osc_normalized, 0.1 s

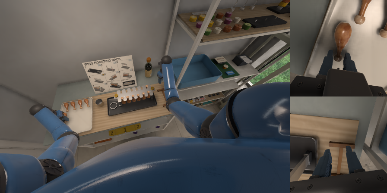R 602 -297 133, 0 0 -100, 27 -96 0, 36. L 474 568 40, 0 0 -100, 27 -96 0, 28. Base. Head -14 60. Camera 95 -16 824, 49 -12 -87, -24 -97 0

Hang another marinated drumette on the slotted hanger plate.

[0.000, 0.000, 0.000, 0.000, 0.000, 0.000, 0.23, 0.001, 0.002, -0.015, 0.000, 0.000, 0.000, 0.41, 0.000, 0.000, 0.000, 0.000, 0.000]
